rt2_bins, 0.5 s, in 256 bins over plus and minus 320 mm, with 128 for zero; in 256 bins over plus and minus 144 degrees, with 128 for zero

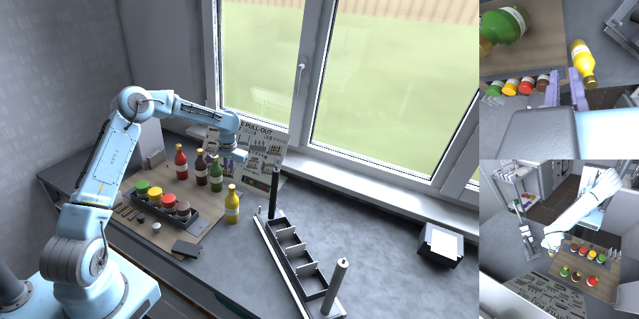R 643 -32 215, -1 0 -100, 6 -100 0, 14. Base. Camera -80 -539 886, 69 43 -58, 54 -84 1

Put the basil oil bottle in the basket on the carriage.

0 144 170 131 128 128 137 205 128 128 128
